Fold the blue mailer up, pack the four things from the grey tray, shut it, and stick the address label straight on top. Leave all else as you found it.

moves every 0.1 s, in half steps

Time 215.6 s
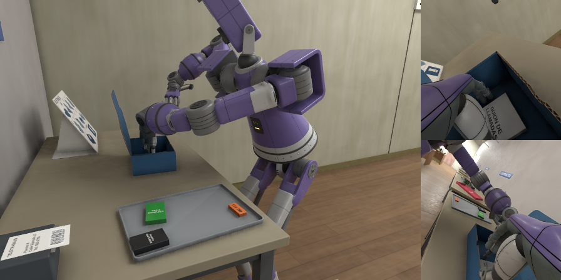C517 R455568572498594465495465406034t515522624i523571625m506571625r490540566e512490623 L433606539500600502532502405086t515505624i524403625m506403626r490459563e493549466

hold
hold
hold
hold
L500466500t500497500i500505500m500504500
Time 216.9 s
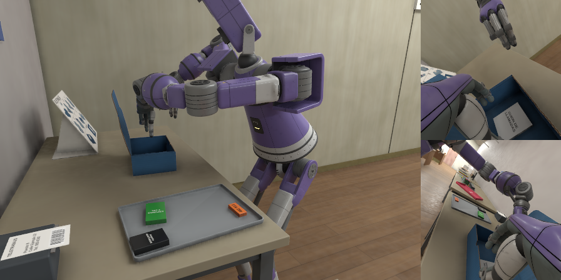C517 R455568572498594465495465406034t515522624i523571625m506571625r490540566e512490623 L435576526499600502532502405071t515496625i523411626m506410625r490460565e492532452

L524496391t500502500i500497500m500498501r500500501e537494409
L526504386e545514412
L525502384m500498500e551518416
L524504387
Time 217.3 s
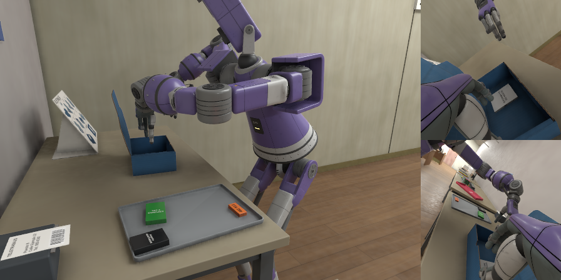C517 R455568572498594465495465406034t515522624i523571625m506571625r490540566e512490623 L440576503499600502532502405073t515497625i524409626m506409626r490460566e501533433

L526502386
L525502384t500500499
L524502387e558502441
L523502385
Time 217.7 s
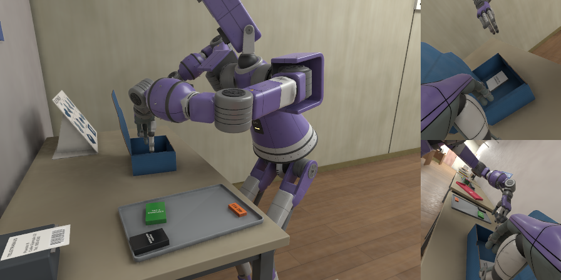C517 R455568572498594465495465406034t515522624i523571625m506571625r490540566e512490623 L446576479499600502532502405073t515497624i524409626m506409625r490460566e513535420

L523502385
L521504386498498501500
L518504385497496504500e554500464
L518504385497494504500e553496466
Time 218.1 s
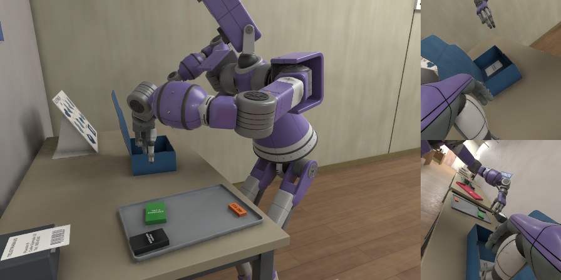C517 R455568572498594465495465406034t515522624i523571625m506571625r490540566e512490623 L449577458498600501533502406073t515497624i524409626m506409625r490460566e524536411

L517504386496494506500e546496471
L514504385494494507500e546500476
L513504383495492509500e542500480
L514506385497492508500e534500484
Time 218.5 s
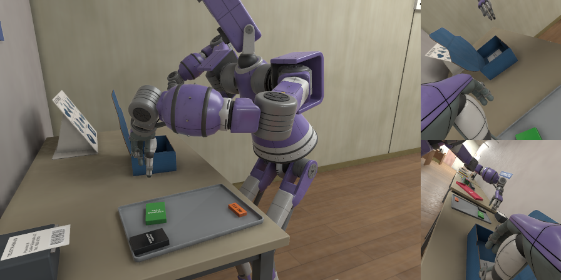C517 R455568572498594465495465406034t515522624i523571625m506571625r490540566e512490623 L453578432492600499538502407073t515497624i524409626m506409625r490460566e534536405

L512506386497494508500e530498488
L513506383494494507500
L512502386494492507500
L514504385494492507500
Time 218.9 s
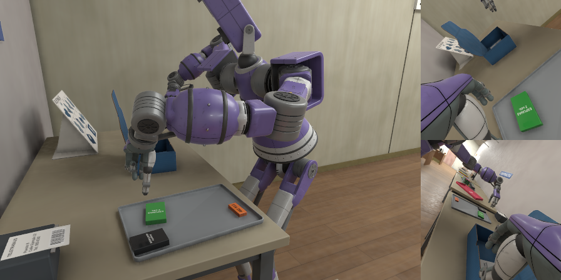C517 R455568572498594465495465406034t515522624i523571625m506571625r490540566e512490623 L455578407487599496542502409073t515497624i524409626m506409625r490460566e539536403

L513506383495492509500
L512506386495494509500
L511506393494494507500
L507502430
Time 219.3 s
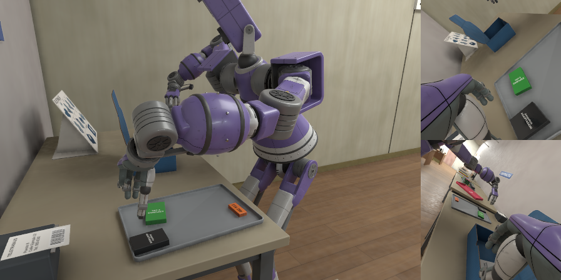C517 R455568572498594466495465406034t515522624i523571625m506571625r490540566e512490623 L457579387482598493546502411073t515497624i524409626m506409625r490460566e536535404

L502500472
hold
hold
hold
hold
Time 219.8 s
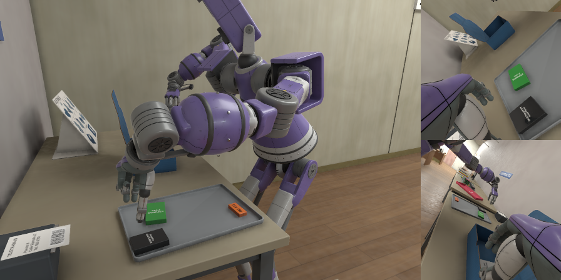C517 R455568572498594466495465406034t515522624i523571625m506571625r490540566e512490623 L458580383481598492546502411073t515497624i524409626m506409625r490460566e534534405

L506534517t500495500i500504500m500505500e525516492
L514568533e548534488
L520586542i500504500m500505500
L517582541t500495500m500501500
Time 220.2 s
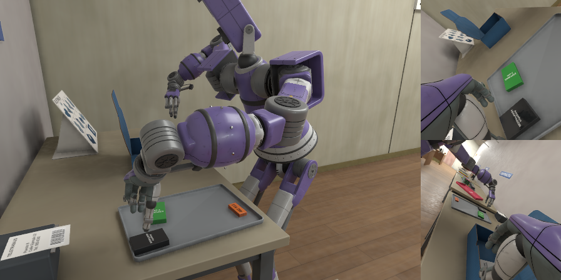C517 R455568572498594465495465406034t515522624i523571625m506571625r490540566e512490623 L460591389482598492546501411064t515493624i524413625m506414625r490460566e541540403

L511572528t500491500i500504500m500503499r500500498
L507562514t499500500i500501500m500501500r501500500
L503548505t500503500r500500501
L501534502m500499500r500500501
